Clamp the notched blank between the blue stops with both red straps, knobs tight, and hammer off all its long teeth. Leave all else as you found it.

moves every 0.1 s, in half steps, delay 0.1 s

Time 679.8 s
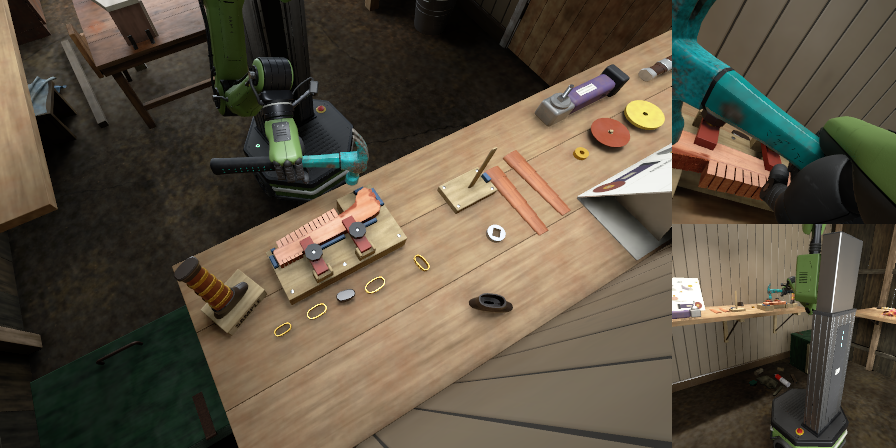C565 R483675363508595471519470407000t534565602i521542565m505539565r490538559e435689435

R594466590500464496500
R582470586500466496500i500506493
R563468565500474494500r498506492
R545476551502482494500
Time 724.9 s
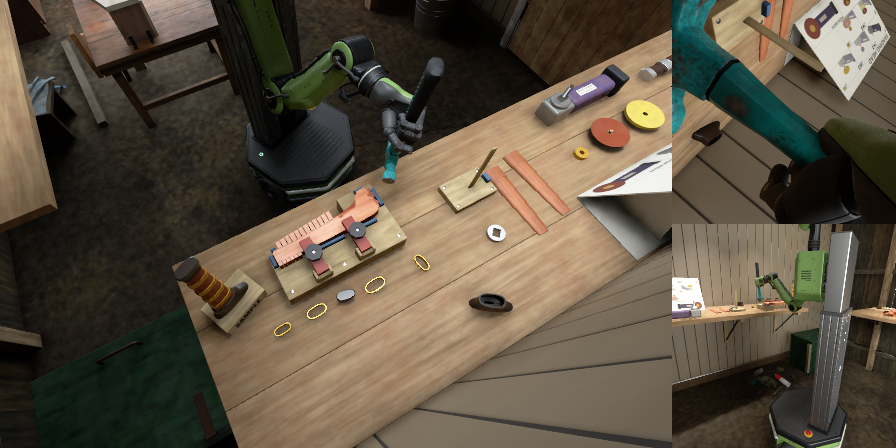C565 R535649361505507400598517506000t534565602i521541563m505539564r490537559e463688436

R515570521492486493500
R506578508499492498500
R502564507501494498500
R502540507502496499500r499507491
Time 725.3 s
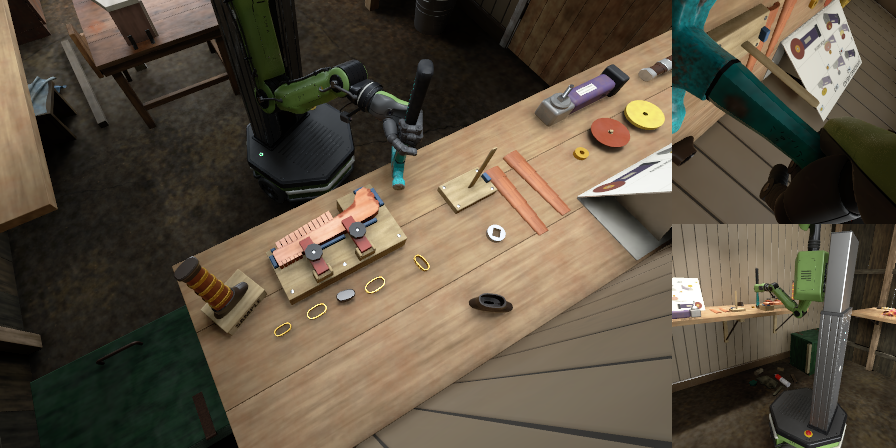C565 R538662364514498401598512514000t534565602i521541563m506539564r490537559e455695443

R502526507i500506495
R503518505502498501500m500511500
R503518505
R503510505502498501500
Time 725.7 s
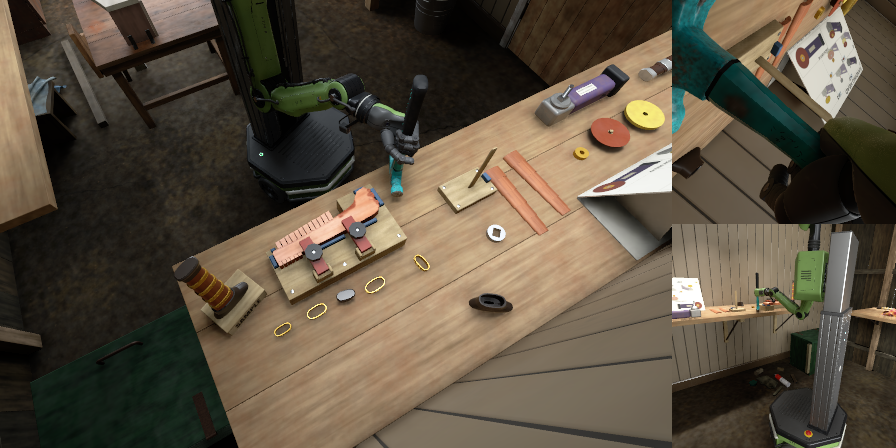C565 R538668365515498401598512515000t534565602i521541563m506539564r490537559e454696444

R503508505
hold
hold
R500514500e501516498
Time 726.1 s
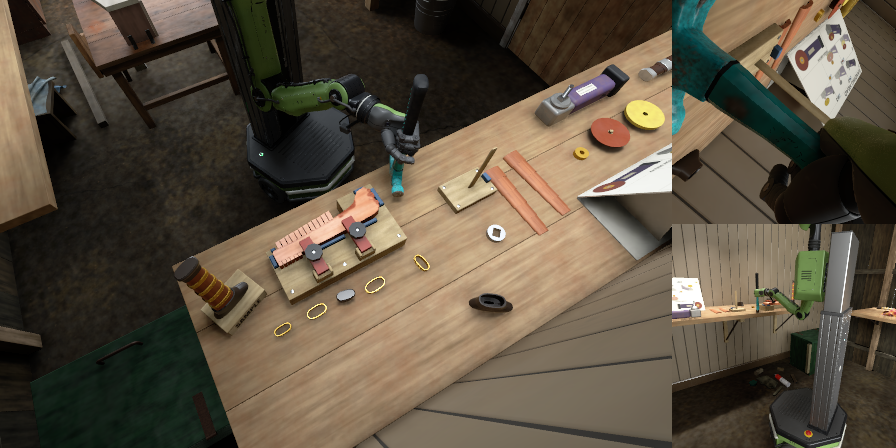C565 R538668366516498401598512515000t534565602i520541563m506539564r490537559e454696445

R498520499e498516499
R499526498e493512502
R498530493e488506505
hold
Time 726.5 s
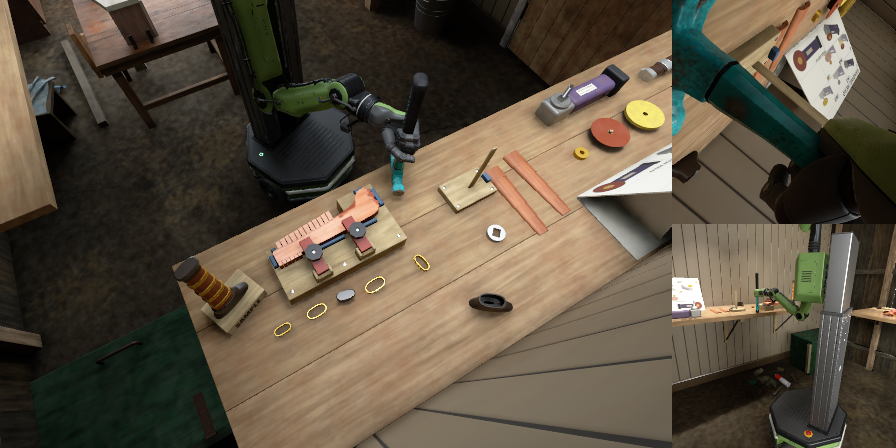C565 R539668367516498401598511516000t534565602i520541563m506539564r490537559e455698445

R497530489i500506496
hold
hold
R494502486r500506491
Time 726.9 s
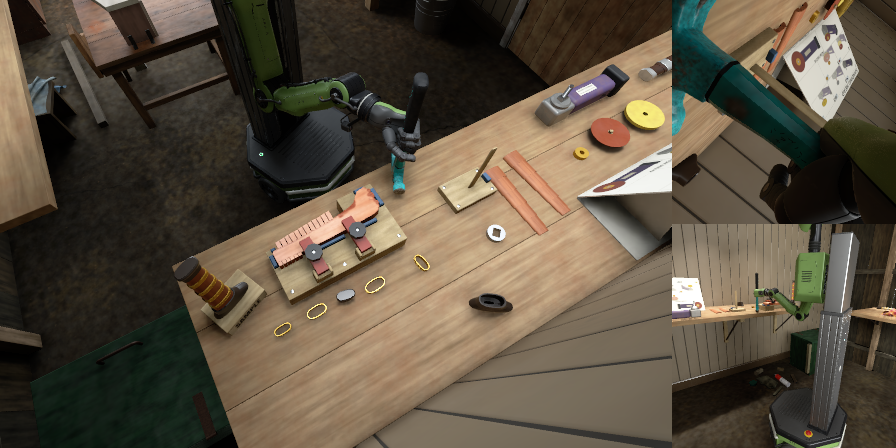C565 R539668367516499401598510516000t534565602i520542563m506539564r490537559e456698445

R494472484498502506500
R494444486495502503500i501506495m499511499
R491424495496502499500
R491450503498502499500
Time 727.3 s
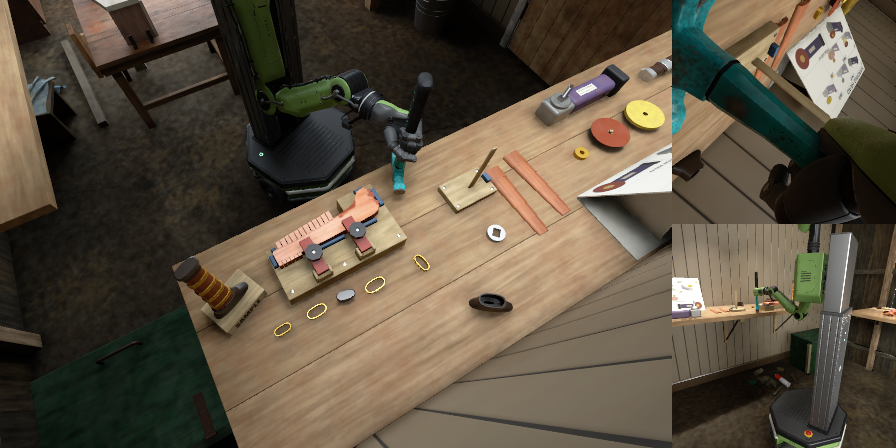C565 R539664365514500401598513514000t534565602i521542563m506539564r490537560e457696443

R497478503
hold
hold
Rm500511499
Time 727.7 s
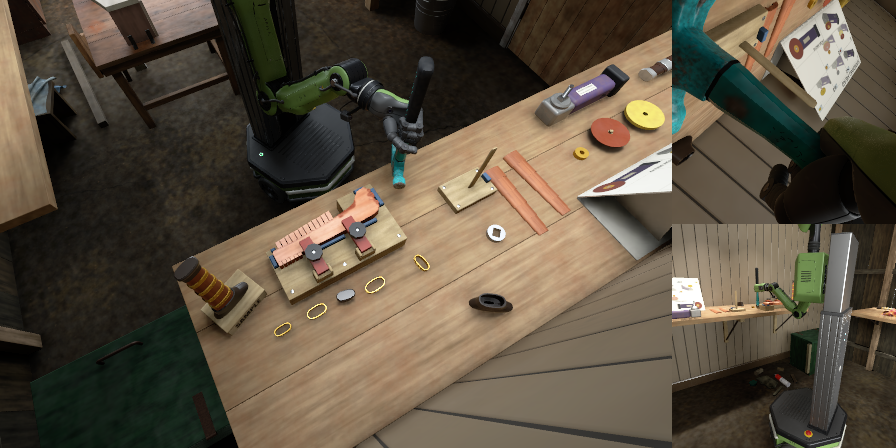C565 R538658365513498401598513512000t534565602i521542563m505539564r490537560e458695440

hold
R499500504
Ri500506495
R498500506
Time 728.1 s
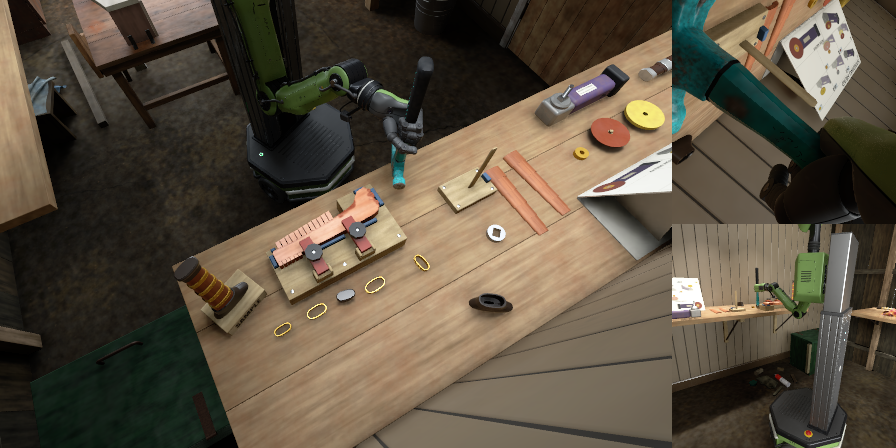C565 R537658365513498401598513512000t534565602i521542563m505539564r490537560e458695440

R500498506
hold
hold
hold
R503488505e504490501
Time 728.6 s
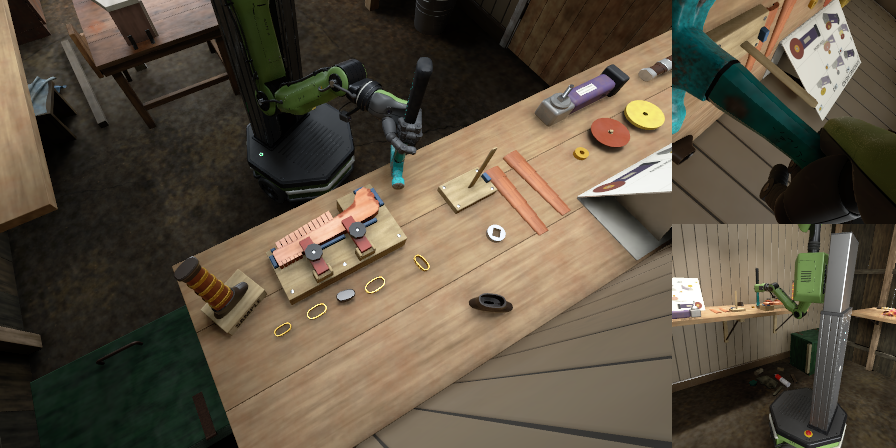C565 R537658365513498401598513512000t534565602i521542563m505539564r490537560e458695441

R503472505e504476501
R501456504e504460501
R501446504e504454499
R501440504r499506490e507450498
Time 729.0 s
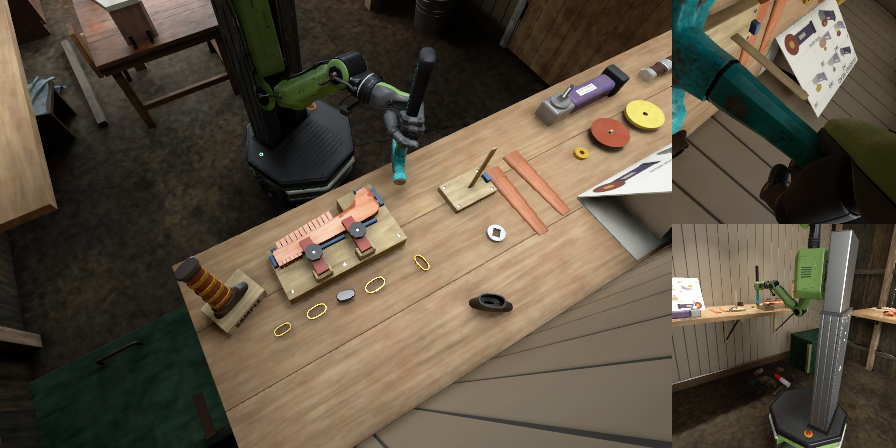C565 R537650365513498401598513512000t534565602i521542563m505539564r490537560e458687440

R501444504e507452498
R501450504m500511499e504454499
R501454502r500506490e502454501
R501456502e501456502
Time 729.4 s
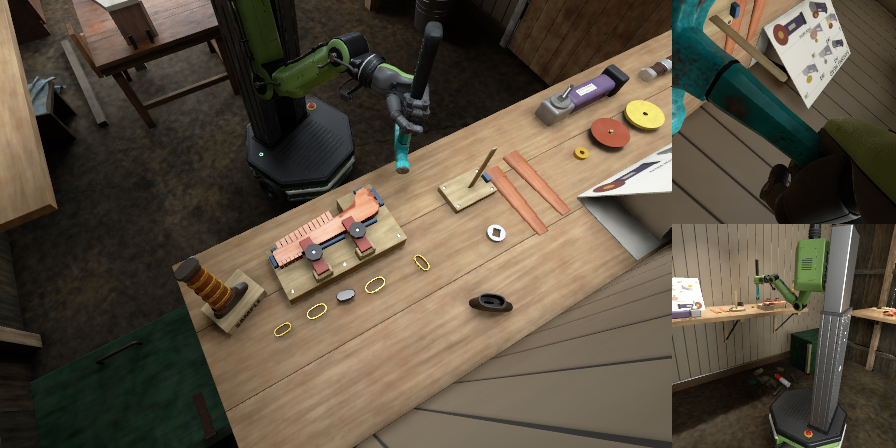C565 R537640365513498401598513512000t534565602i521542563m505539564r490537559e458680440

R501464504e496458505
R501478504
hold
hold
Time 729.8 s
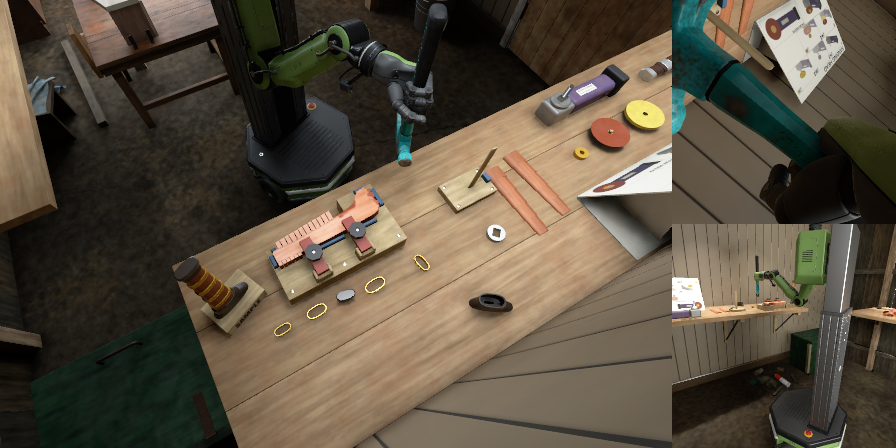C565 R537635365513498401598513512000t534565602i521542563m506539564r490537559e458672441

hold
hold
R500498506502500501500
R501504511495498509500
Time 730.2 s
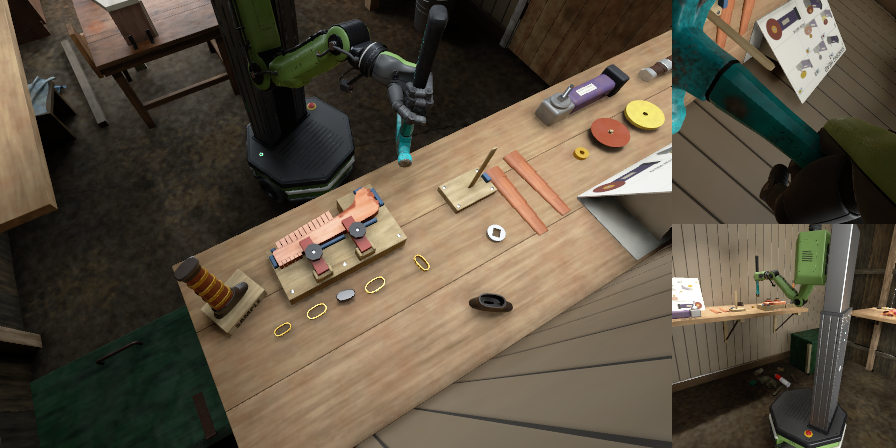C565 R537635365513498401598513512000t534565602i521542563m506539564r490537559e458672441

R499512516486496519500
R500520523476492531500
R498524529468492537500
R497526532465490540500
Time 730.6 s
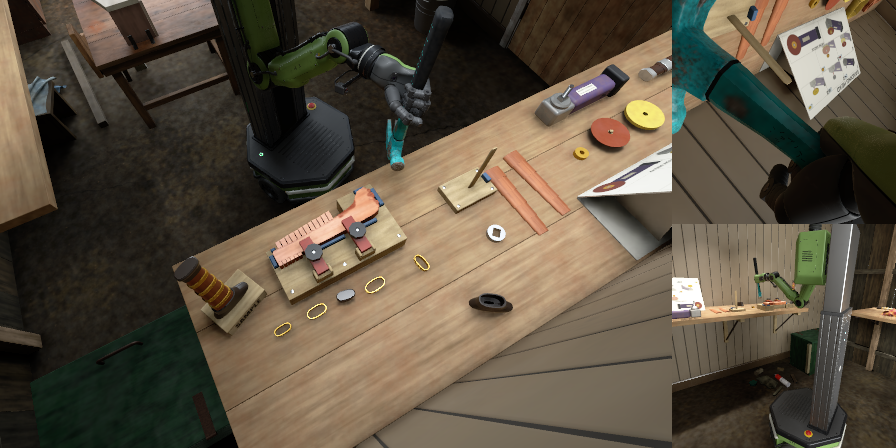C565 R537638369519484403593534513000t534565602i521542563m506539564r490537559e455675445

R499526533465490542500
R499528531465490542500r499506490
R498530529465490542500
R496530528463490541500
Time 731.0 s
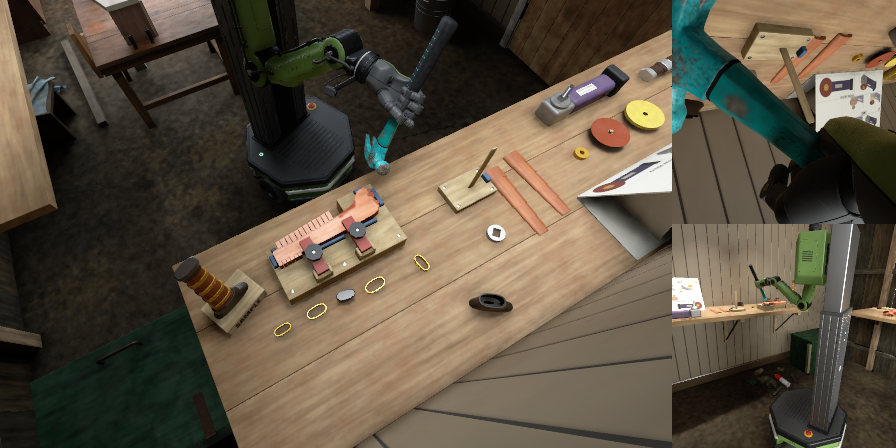C565 R537644374530469410581558507000t534565602i521542563m506539564r490537559e453678450

R495528526463490541500
R494530521465492540500
R492534512470492537500
R482548482483498528500
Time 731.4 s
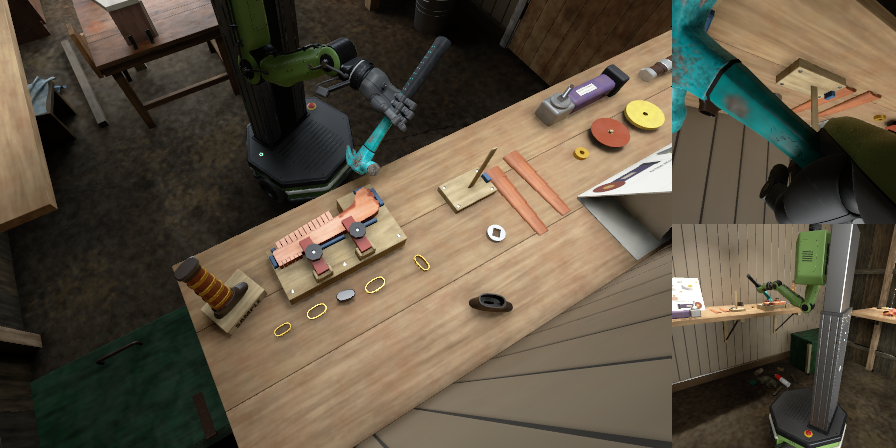C565 R536651380548457423559580492000t534565602i521542563m506539564r490537559e446681456

R469556451496504520500
R465552442502508513500
R469536455503506509500i499506494
R483516478m500510498
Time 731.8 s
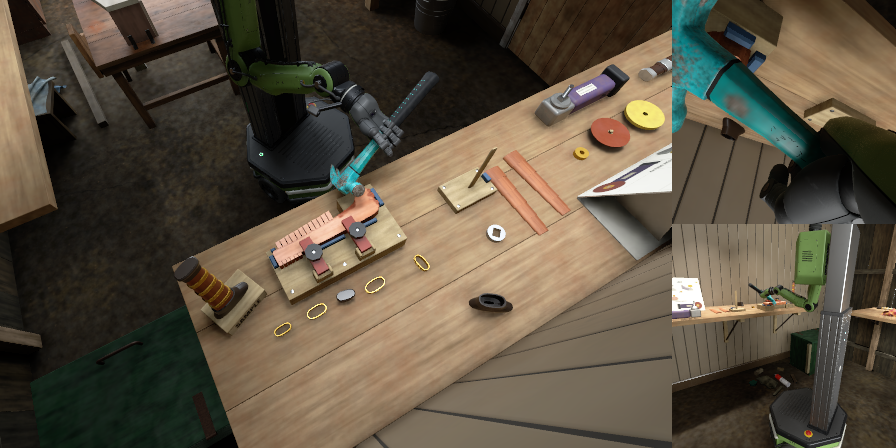C565 R530662369549461422552585489000t534565602i520542563m506539564r490537559e439678451

hold
hold
R499496502501500504500i500506495
R499498502
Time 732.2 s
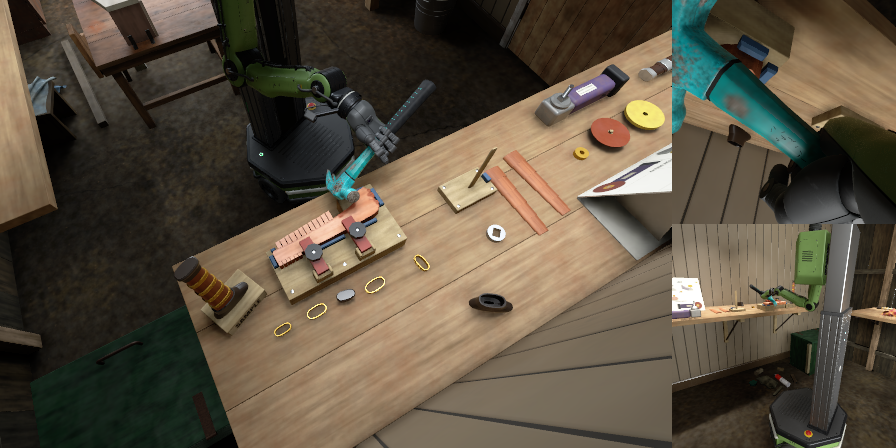C565 R529663368548461421551585489000t534565602i520542563m506539564r490537559e438678450

R513480520498498501500
R536446554495492494500m499511499
R550416579493490489500
R548406585491490487500
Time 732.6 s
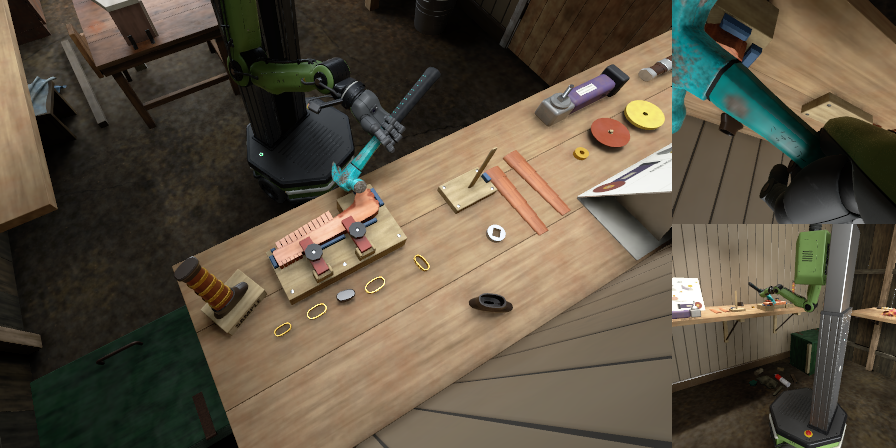C565 R535653377549457424556582489000t534565602i520542563m505539564r490537559e444680455

R538404582489490486500r500506491
R527404579490490485500i501506495
R515424561493494489500
R507458531
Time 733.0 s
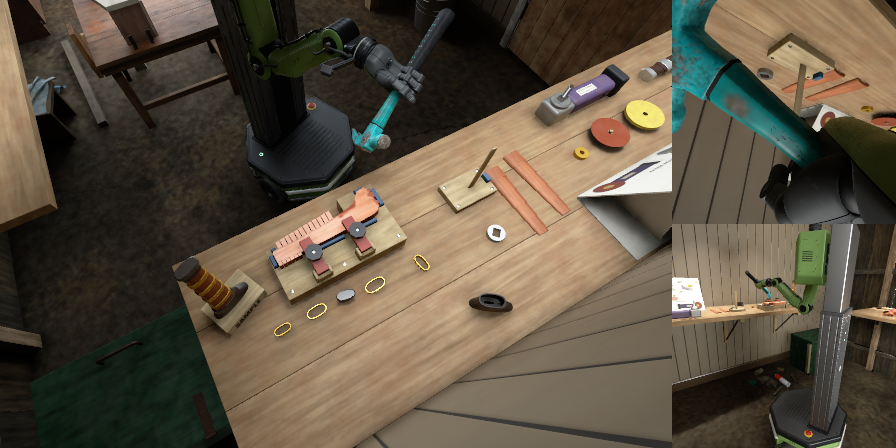C565 R540636391548448430565575489000t534565602i521542563m505539564r490537559e453682462

R486532475500502508500
R456620403506510523500
R425680353511516534500
R383668326506520535500m500511499
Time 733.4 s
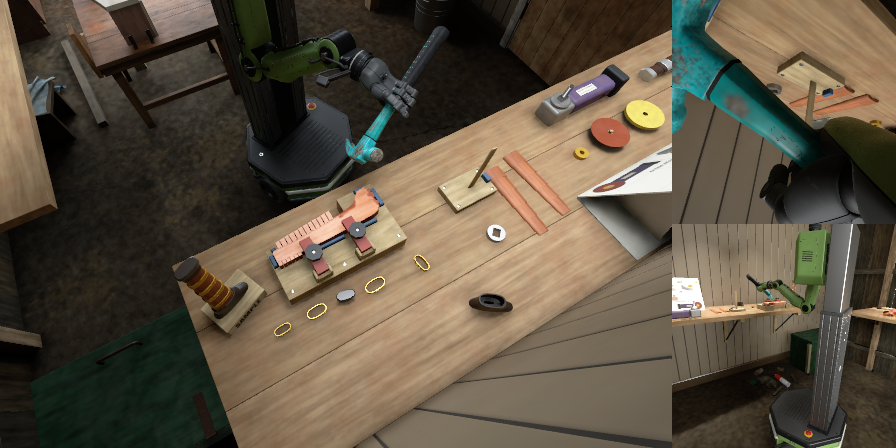C565 R533655376550456425555582488000t534565602i521542563m505539564r490537559e441680454

R348632315501522532500
R391566382500516521500
R515490525504498501500
R500500500496494499500i500506495r499506491 B500500499
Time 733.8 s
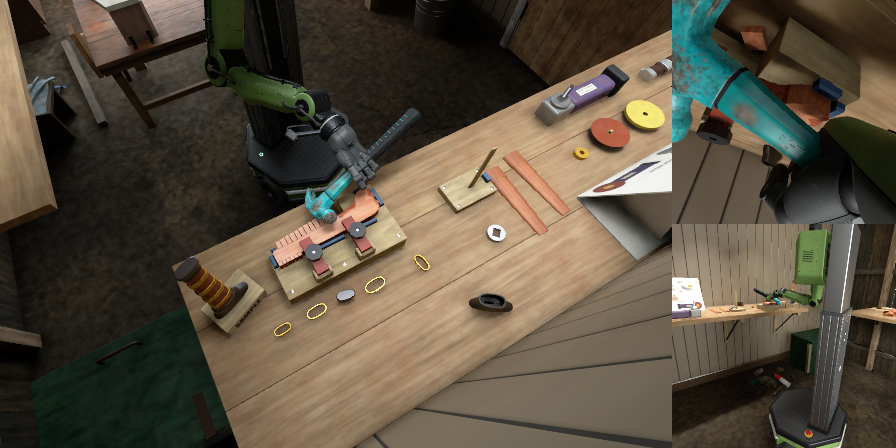C565 R517668355547462420545588484000t534565602i521541562m505540564r490537559e429672442

hold
Ri500506496
hold
hold
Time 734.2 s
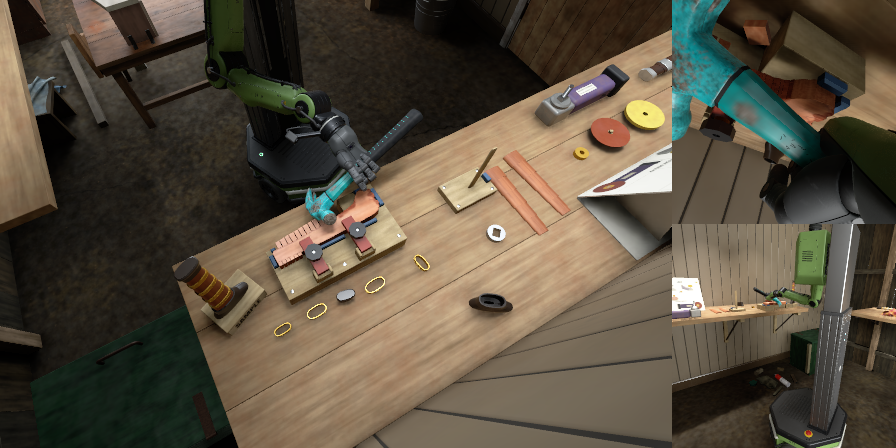C565 R518667354546461420546587484000t534565602i520542562m505540564r490537559e430672441

R513488527499496502500
R531468549502496501500
R558450580500490492500
R576446604498486487500
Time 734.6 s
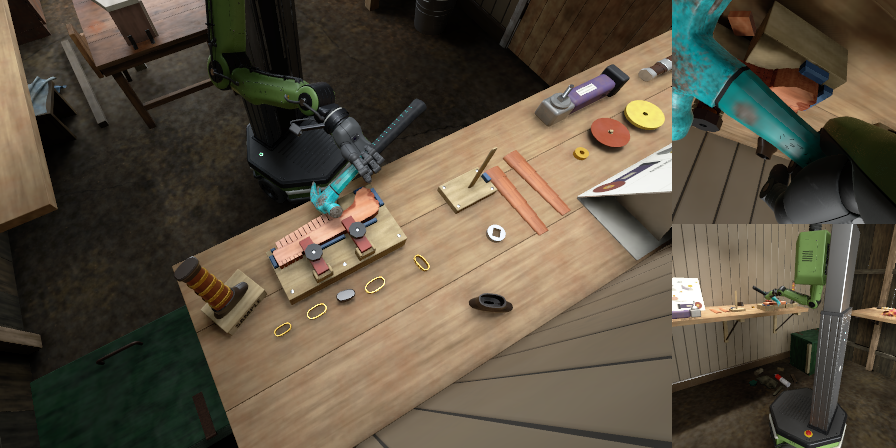C565 R523662361547461421549586486000t534565602i520542563m505540564r490537559e434675445

R578438611496484484500
R566436601494486486500m500509498
R539456564494490492500i500506496
R514482529497496497500
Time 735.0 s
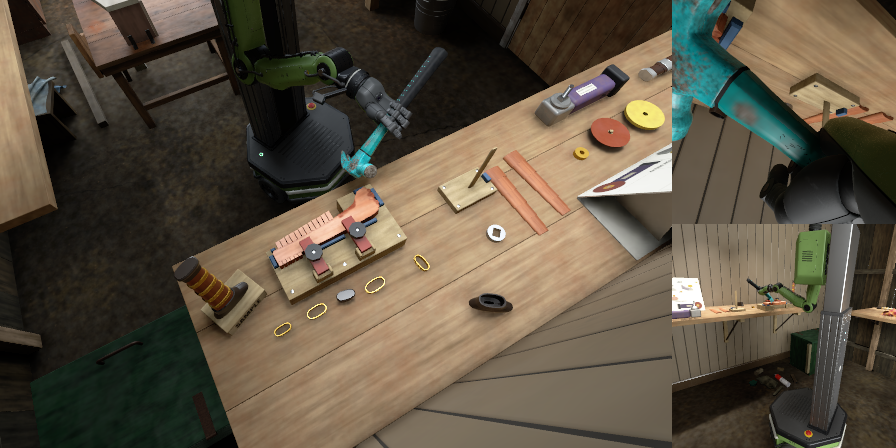C565 R537651380549454426559580489000t534565602i520542563m506540564r490537559e445681456

hold
hold
hold
Ri501506496
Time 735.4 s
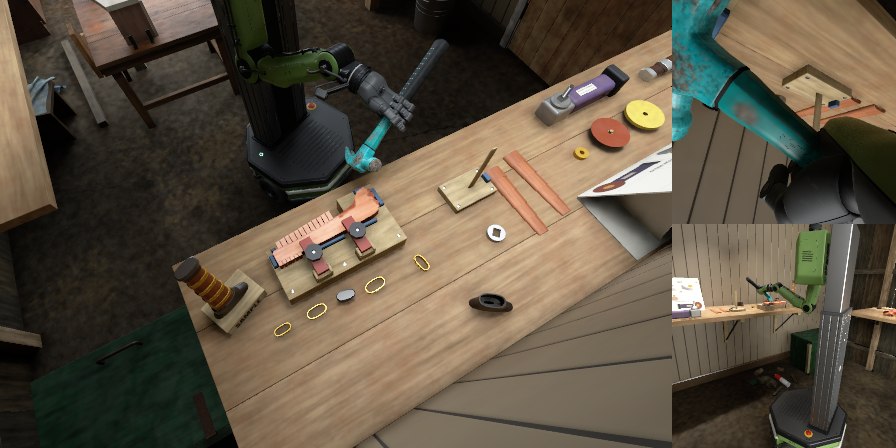C565 R537651381549453427560579489000t534565602i520542563m506540564r490537559e445681457

R499496498506502502500
R494494484517506499500
R488490469530512496500
R482492461542520494500
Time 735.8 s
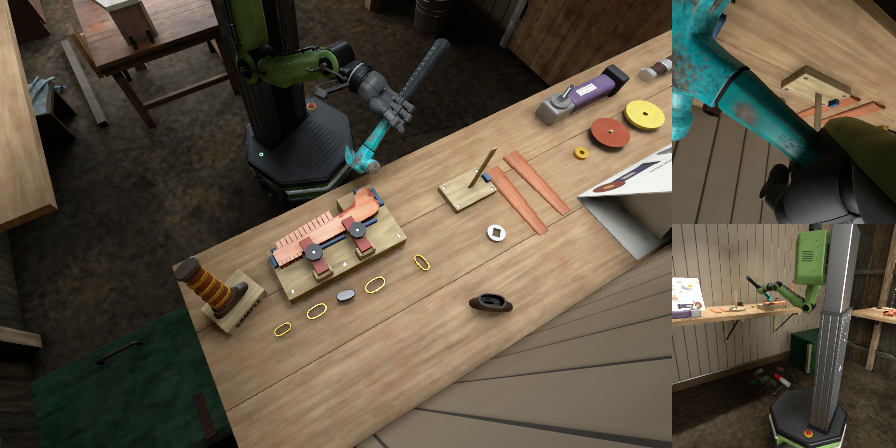C565 R535650377544461419562579496000t534565602i521542563m506540564r490537559e447680454

R478492456547526489500
R476494455548530487500m499509497
R476494455546532487500
R479498458546534487500i500505496
